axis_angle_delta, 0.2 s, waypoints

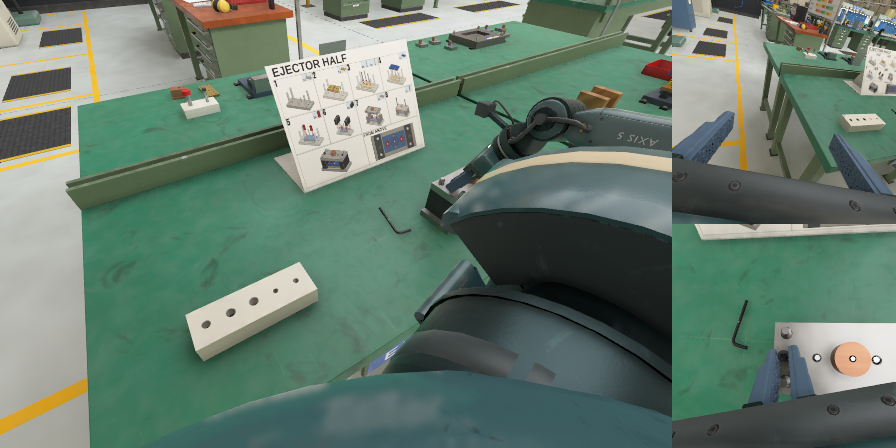R 261 -594 110, 53 2 -85, 4 -100 0, 12. L 278 390 265, 79 -53 -32, -56 -83 0, 110. Base. Head -46 45. Camera 86 -58 499, 49 -50 -71, -72 -70 0

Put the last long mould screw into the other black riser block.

right position: 0.0 0.0 -0.3; rotation: 0.82 -0.07 0.57 1.0; gripper: 0.0
left position: 0.0 0.0 0.0
base: 0.0 0.0 0.0
